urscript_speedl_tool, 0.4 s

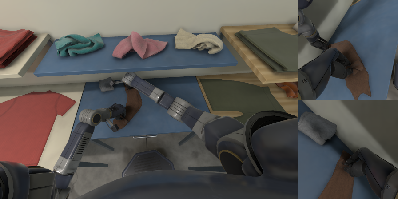R -145 643 505, 0 100 0, -28 0 96, 0, tips 15 39 124, 21 51 126, 4 52 126, -12 47 121, -28 49 109. L -165 643 270, 2 100 2, -59 3 -81, 0, tips 15 -34 125, 21 -50 125, 2 -47 125, -13 -47 122, -28 -49 109. Base. Head -10 58. Camera 1463, 0 85 53, 100 0 0

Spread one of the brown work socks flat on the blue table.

speedl(in_tool([-0.002, 0.012, 0.004, 0.00, 0.00, 0.00]), a=5) # right
rq_move(255) # right
set_thumb([-0.012, -0.102, 0.049]) # right
set_index([0.007, 0.083, 0.031]) # right
set_middle([-0.003, 0.058, 0.015]) # right
set_ring([-0.003, 0.043, 0.003]) # right
set_little([-0.005, 0.045, 0.002]) # right
speedl(in_tool([-0.001, 0.009, 0.001, 0.02, -0.01, 0.00]), a=5) # left
rq_move(248) # left
set_thumb([-0.013, 0.115, 0.051]) # left
set_index([0.008, -0.107, 0.036]) # left
set_middle([-0.009, -0.091, 0.024]) # left
set_ring([-0.007, -0.063, 0.005]) # left
set_little([-0.008, -0.066, 0.008]) # left
set_base([0.000, 0.000, 0.000])
set_head([0.00, 0.00])
